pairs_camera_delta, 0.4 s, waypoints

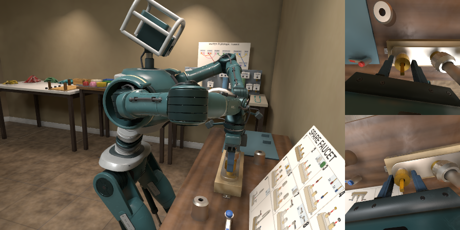R 201 172 814, -3 97 25, 26 -24 94, 47. L 263 121 1000, -2 97 26, -51 21 -83, 47. Base. Camera 458, 3 -97 -26

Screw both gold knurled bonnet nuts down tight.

R: position x=+0 y=+0 z=+0 rotation rx=+1.3 ry=-48.2 rz=-12.7 grip=-40 | L: position x=+0 y=+0 z=+0 rotation rx=+0.8 ry=-48.2 rz=-13.0 grip=-40 | base forward=+0 left=+0 turn_left=+0.0
